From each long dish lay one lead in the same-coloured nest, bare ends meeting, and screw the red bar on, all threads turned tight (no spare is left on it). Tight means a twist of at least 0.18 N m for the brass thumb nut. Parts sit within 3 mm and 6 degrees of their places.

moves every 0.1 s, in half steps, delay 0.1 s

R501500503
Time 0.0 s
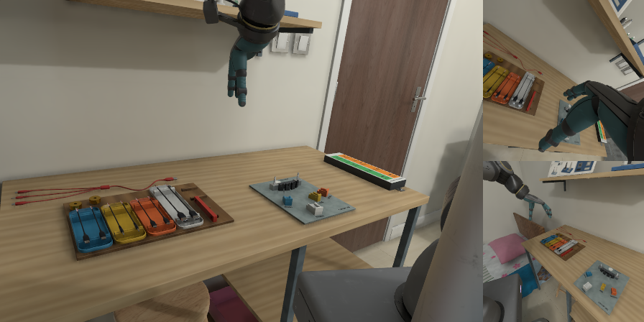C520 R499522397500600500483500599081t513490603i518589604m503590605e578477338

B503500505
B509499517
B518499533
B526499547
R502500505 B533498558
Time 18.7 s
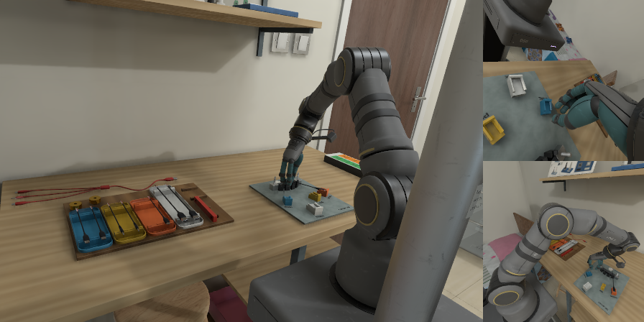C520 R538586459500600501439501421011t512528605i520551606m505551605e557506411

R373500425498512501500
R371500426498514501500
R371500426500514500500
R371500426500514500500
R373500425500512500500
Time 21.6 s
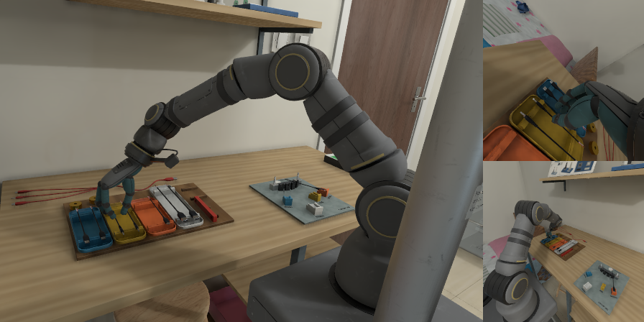C520 R441589405501600500416501446011t512528605i520551606m505551605e525509391

R500526500
R500534500
R500532500
R500522500
hold
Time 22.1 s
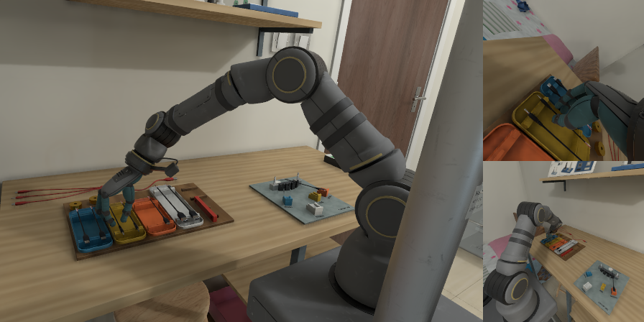C520 R440595405500600500416500446011t512528605i520551606m505551605e524511392

R501504502
hold
hold
Rt500507499i500493499m500495500
hold
Rt500506500i500494500m500495500
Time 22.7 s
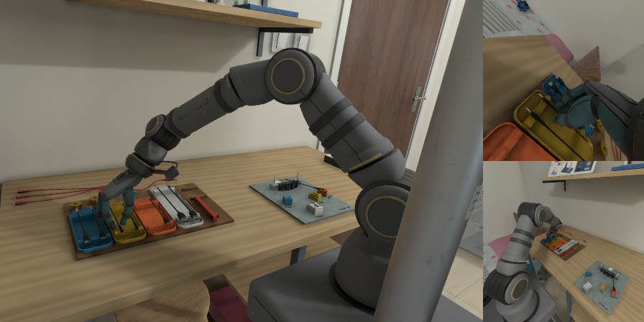C520 R440596405500600500416500446006t512531605i520548606m506549605e523511392

Rt500504500i500495500m500495500
Rt501500500i499499500m500497500
Rt501501499i499499499m500500499
R501498502m500501499
R501494502t500502499
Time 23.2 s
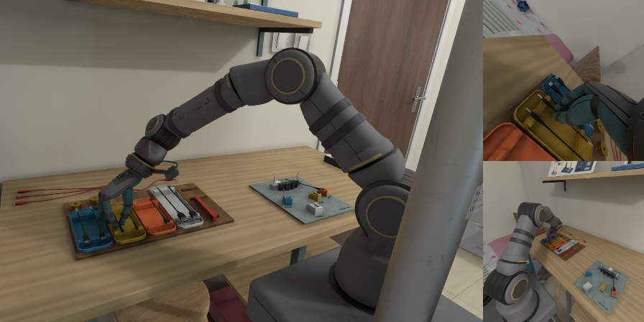C520 R440596405500600500416500446001t513532605i520545605m506546605e523511392

R501486502
R501476502
R501466502
R501460502
R503464500
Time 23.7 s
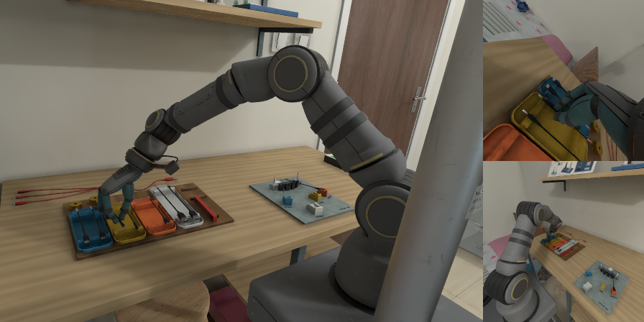C520 R440592405500600500416500446001t513533604i520545605m506547605e524510392

R503476500
hold
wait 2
R500498500
R503496503
R516490510
